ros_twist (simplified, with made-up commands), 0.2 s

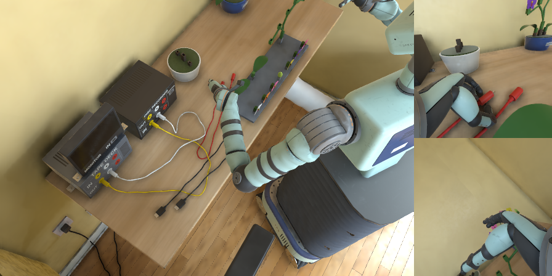R 489 -127 325, 7 99 12, 98 -9 19, 81, tips 13 -10 103, 18 89 104, 3 90 105. L 513 283 -1, 32 -56 -77, -87 -50 0, 18, tips 14 -18 90, 14 -61 91, 5 -36 62. Base. Camera -211 701 1182, 41 -20 -89, -44 -90 0

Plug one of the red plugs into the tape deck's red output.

right_twist: {linear: {x: 0.000, y: 0.000, z: 0.000}, angular: {x: 0.00, y: 0.00, z: 0.00}}
right_gripper: {position: 0.081}
right_thumb: {thumb_x: 0.000, thumb_y: 0.000, thumb_z: 0.000}
right_index: {index_x: 0.000, index_y: 0.000, index_z: 0.000}
right_middle: {middle_x: 0.000, middle_y: 0.000, middle_z: 0.000}
left_twist: {linear: {x: 0.000, y: 0.000, z: 0.000}, angular: {x: 0.00, y: 0.00, z: 0.00}}
left_gripper: {position: 0.018}
left_thumb: {thumb_x: 0.000, thumb_y: 0.000, thumb_z: 0.000}
left_index: {index_x: 0.000, index_y: 0.000, index_z: 0.000}
left_middle: {middle_x: 0.000, middle_y: 0.000, middle_z: 0.000}
cmd_vel: {linear: {x: 0.000, y: 0.000}, angular: {z: 0.00}}
